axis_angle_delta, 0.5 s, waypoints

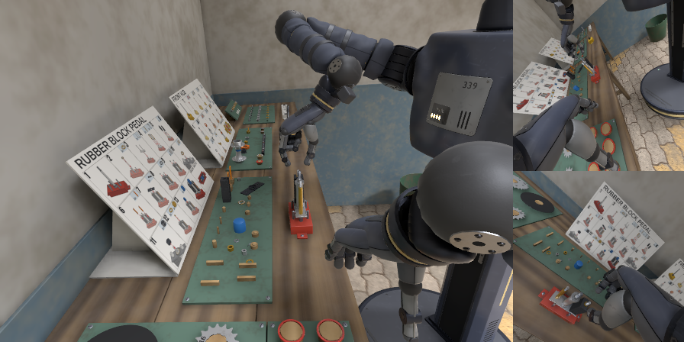R 431 -127 155, 1 -1 -100, 95 -31 1, 18, tips 15 24 124, 15 69 126, 6 44 74, -10 41 66, -21 39 59. L 496 265 141, 1 0 -100, 11 99 0, 96, tips 15 12 123, 21 -106 124, 4 -106 125, -13 -107 122, -28 -104 102. Base. Camera 708 494 447, -24 -87 -42, -95 30 -7

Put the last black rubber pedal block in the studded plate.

right position: 5.9 -5.1 -1.1; rotation: -0.11 -0.05 0.99 32.7; gripper: 1.9; thumb: 0.0 -0.1 0.1; index: 0.0 0.2 0.0; middle: 0.0 0.0 0.1; ring: 0.0 0.0 0.0; little: 0.0 0.0 0.0
left position: 0.0 0.0 0.0
base: 0.0 0.0 0.0
